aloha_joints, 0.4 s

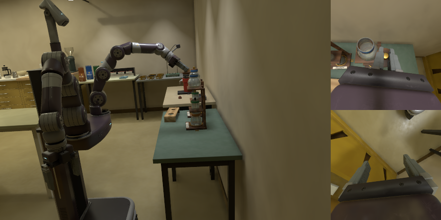R joints 77 14 20 106 0 40 -46, 139 -536 849, 0 0 -100, 52 85 1, 94. L joints 17 19 10 68 -147 -41 -44, 642 282 1126, 76 -14 -63, -18 -98 1, 16. Torso joints 571. Base. Camera 582 -1294 1303, -6 96 -27, 100 4 -8
[0.297, 0.324, 0.182, 1.187, -2.558, -0.711, -0.776, 0.17, 1.350, 0.249, 0.350, 1.854, 0.006, 0.692, -0.805, 1.00, 0.571, 0.000, 0.000, 0.000]

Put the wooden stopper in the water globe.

[0.344, 0.497, 0.113, 0.998, -2.569, -0.808, -0.767, 0.11, 1.350, 0.250, 0.350, 1.854, 0.006, 0.692, -0.805, 1.00, 0.571, 0.000, 0.000, 0.000]
